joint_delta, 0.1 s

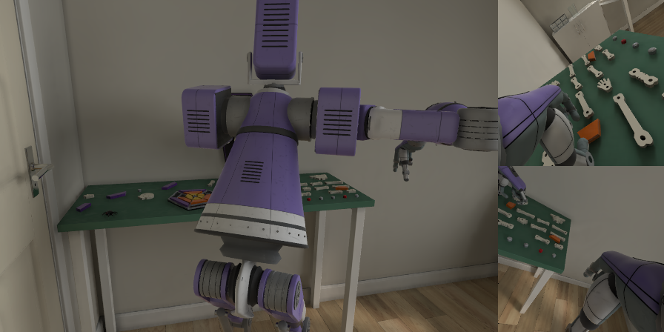R joints 115 113 -90 129 84 -50 8, 360 -406 161, 0 0 -100, 98 17 0, 72, tips 15 -12 123, 15 106 124, 6 44 74, -10 40 66. L joints 123 25 -128 79 119 -19 -23, 588 47 22, 1 0 -100, -53 85 0, 20, tips 16 -23 106, 17 -71 108, 6 -44 74, -10 -40 66. Torso joints 406. Base. Camera -866 -209 469, 93 27 -25, 28 -96 1

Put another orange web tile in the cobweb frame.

R500500500500500500500499t500500500i500500500m500500500r500500500 L493495490503490517512501t500500500i500500500m500500500r500500500 B500500500
